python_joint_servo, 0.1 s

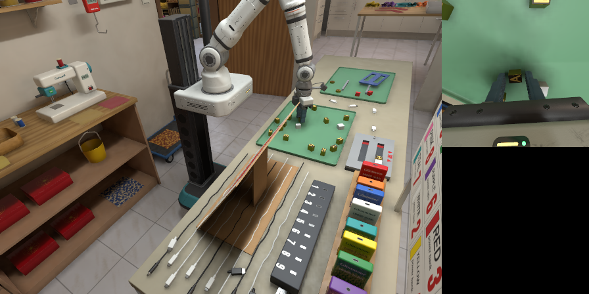R joints -10 38 126 1 16 -30, 470 75 26, 0 0 -100, 64 -76 0, 34. Torso joints 573. Base. Camera 737 -964 642, -47 65 -59, 84 53 -9
arm.servo_j([-0.180, 0.663, 2.196, 0.010, 0.277, -0.530])
arm.gripper.move(0.034)
torso.move(0.573)
base.move(0.000, 0.000, 0.000)

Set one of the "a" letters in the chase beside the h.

arm.servo_j([-0.180, 0.663, 2.195, 0.010, 0.279, -0.530])
arm.gripper.move(0.016)
